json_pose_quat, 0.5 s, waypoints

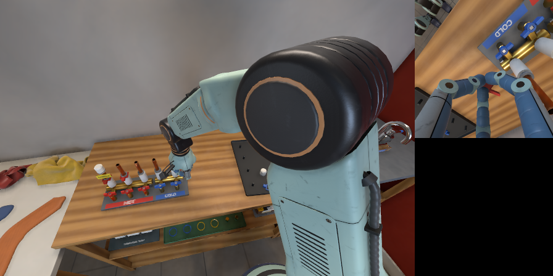R 409 217 1011, 3 0 -100, 96 28 3, 4, tips 0 -5 145, 9 5 146, -13 6 146. Base. Head -11 45. Camera 50 195 1561, 69 -13 -71, -18 -98 0
{"arm": {"position": [0.409, 0.217, 1.011], "rotation": [0.012, 0.601, 0.799, 0.011], "gripper": 0.004, "thumb": [0.000, -0.005, 0.145], "index": [0.009, 0.005, 0.146], "middle": [-0.013, 0.006, 0.146]}, "base": [0.000, 0.000, 0.000], "head": [-0.184, 0.787]}

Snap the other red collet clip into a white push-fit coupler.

{"arm": {"position": [0.405, 0.367, 1.004], "rotation": [0.017, 0.682, 0.731, 0.017], "gripper": 0.000, "thumb": [0.000, 0.002, 0.141], "index": [-0.006, -0.001, 0.138], "middle": [0.002, -0.001, 0.137]}}
